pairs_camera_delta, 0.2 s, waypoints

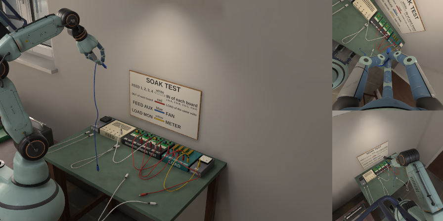R -303 -226 1607, 38 60 70, 90 -5 -44, 1, tips 0 -6 146, 10 5 148, -6 4 146. Base. Camera 1131, 3 -89 -45

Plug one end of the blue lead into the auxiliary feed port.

position x=+4 y=-45 z=-25 rotation rx=+2.6 ry=+1.3 rz=-2.4 grip=-1 thumb thumb_x=+0 thumb_y=+5 thumb_z=-2 index index_x=-14 index_y=-7 index_z=-8 middle middle_x=+9 middle_y=-2 middle_z=-4
